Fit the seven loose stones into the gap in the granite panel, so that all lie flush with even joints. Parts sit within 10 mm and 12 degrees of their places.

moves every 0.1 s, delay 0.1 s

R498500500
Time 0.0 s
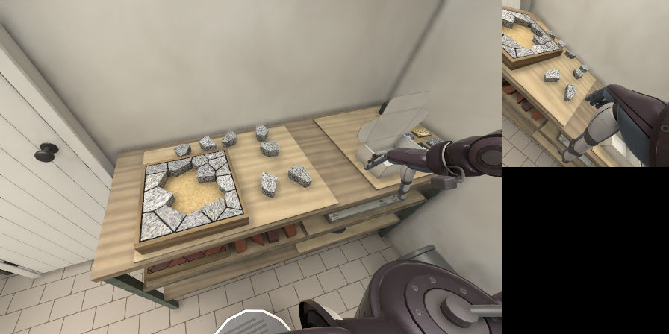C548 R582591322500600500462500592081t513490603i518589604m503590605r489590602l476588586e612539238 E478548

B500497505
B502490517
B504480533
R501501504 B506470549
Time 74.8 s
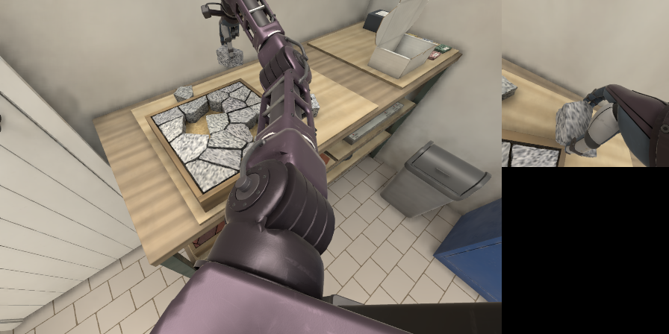C554 R482572424500600500470500595069t512498605i520581605m505577605r492536547l482535543e519554347 E428554

R501516498e498519500
R500512498e496517501
Re494512501
Ri500485501m499491499
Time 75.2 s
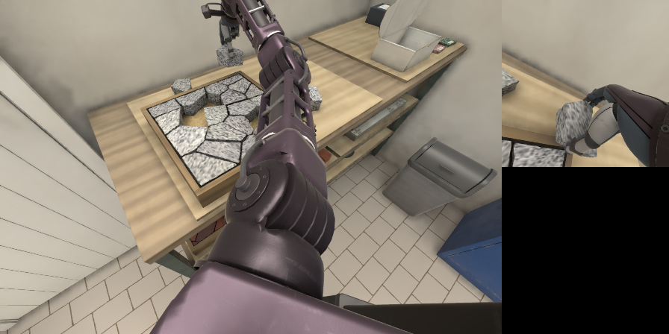C554 R482571424500600500470500595069t512498605i520581605m505577605r492536547l482535543e518553347 E428554

hold
hold
hold
R502499497
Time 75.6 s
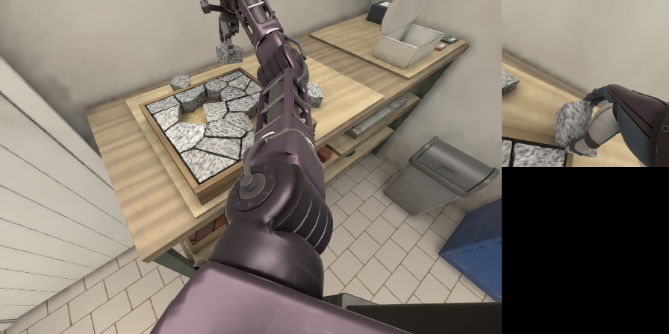C554 R482570424500600500470500595069t512498605i521581605m505577605r492536547l482535543e518552347 E428554

R505498491501502500500
R507496484501504500500
R508496475500508500500
R512498468499512501500e537446481
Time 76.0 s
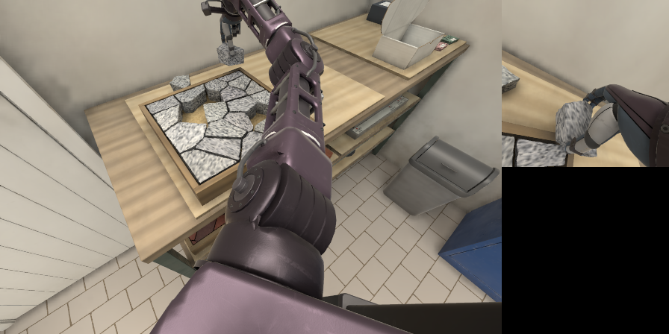C554 R484570422501600501472499596068t512498605i521581605m505577605r492536547l482535543e527546345 E428554

R515501464499517501500
R517502462499521500500
R518502460500525500500
R519501459500527501500e513469481
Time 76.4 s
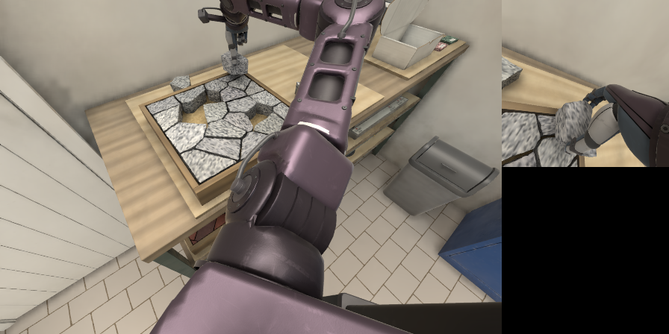C554 R490571406501600500499500600068t512498605i521581605m505577605r492536547l482535543e542525336 E428554

R518500459500529500500e503462480
R517500459499530500500e492457480
R517500459499532500500e483455480
R517500460500533500500e476456480
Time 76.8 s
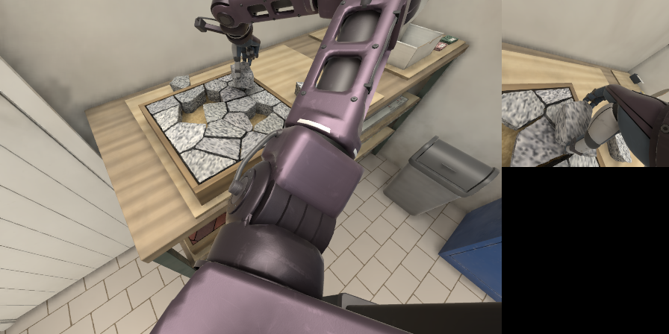C554 R497572389500600500540500592068t512498605i521581605m505577605r492536547l482535543e540507327 E428554

R516500460500535500500e473463482
R516501460499536500500e472469483
R516501462499535500500t503522500i498484501m500491500e478478487
R515500465500532499500
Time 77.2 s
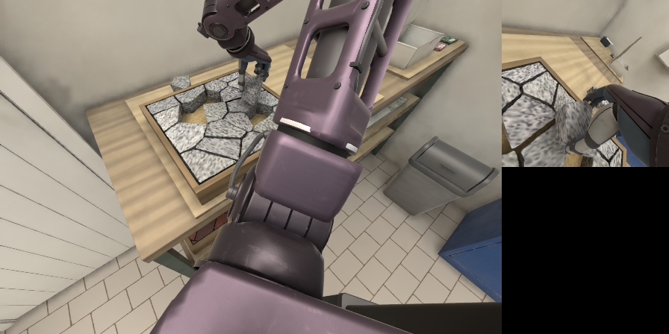C554 R503574375499600500575501566068t512498605i521581605m505577605r492536547l482535543e532496321 E428554

R512500472500527499500e490492494
R508499479500520500500e487491493
R505499487500512500500e488492494
Rt500523500m500492499e493496498
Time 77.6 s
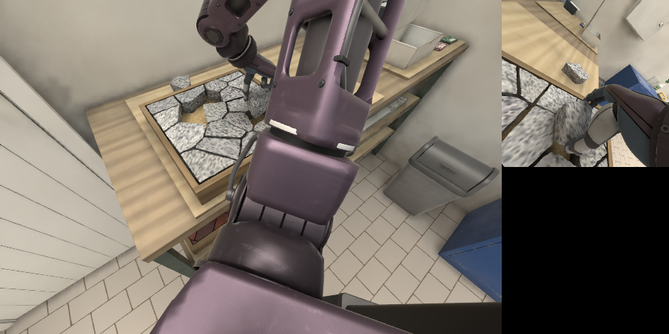C554 R509574363500600500595500531068t514498604i520581605m505576606r492536547l482535543e525490317 E428554

R500498498499502500500
hold
R500498499500500500500
hold
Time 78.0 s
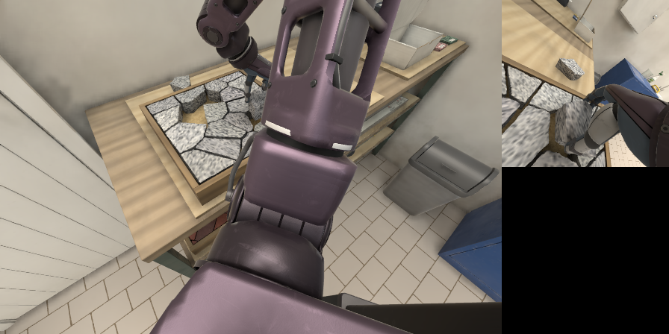C554 R509575362500600499596500528068t513498604i520581605m505576606r492536547l482535543e525490317 E428554

R499500499499499499500
R498502500498499498500
R498503500
R499503499499500500500
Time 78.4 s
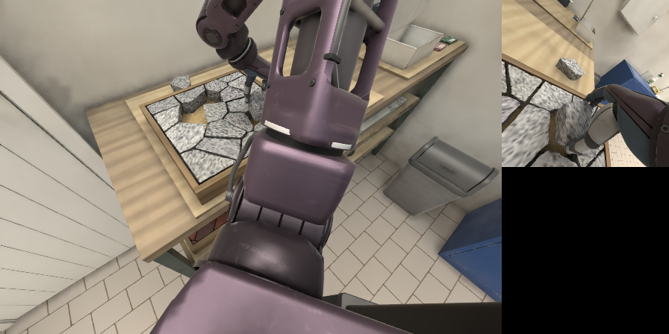C554 R509576362502600498596499529068t513498604i520581605m505576606r492536547l482535543e523491318 E428554

R500503498
R500503498
R500504499
R500504499t500522500
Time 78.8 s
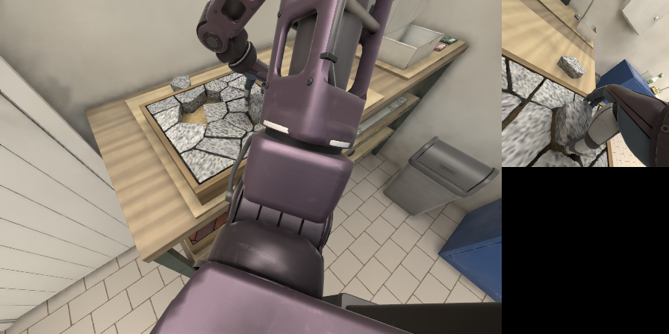C554 R509578362501600497596500529068t513498604i520581605m505576606r492536547l482535543e523491319 E428554

R499504499
R499503499
R499503499
R500503499
